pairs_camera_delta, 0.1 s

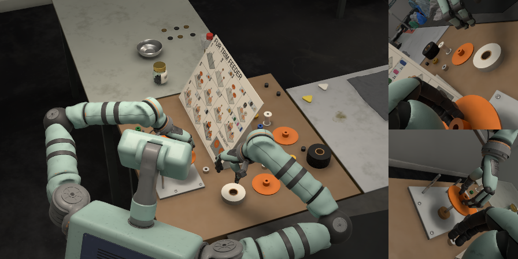R 101 134 1750, -1 73 68, -72 -47 50, 54, tips 12 6 104, 18 72 106, 4 73 105. L -40 77 1860, 0 73 68, -99 10 -11, 17, tips 12 -24 104, 18 -52 105, 4 -54 105. Base. Camera 1428, 0 -73 -68

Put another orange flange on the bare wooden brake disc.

R: position x=+0 y=+0 z=+0 grip=-1 thumb thumb_x=+0 thumb_y=+0 thumb_z=+0 index index_x=+0 index_y=+0 index_z=+0 middle middle_x=+0 middle_y=+0 middle_z=+0 | L: position x=+0 y=+3 z=+3 rotation rx=+0.1 ry=+0.0 rz=+0.0 grip=-15 thumb thumb_x=+1 thumb_y=-7 thumb_z=-2 index index_x=+0 index_y=+5 index_z=-2 middle middle_x=+0 middle_y=+2 middle_z=-1
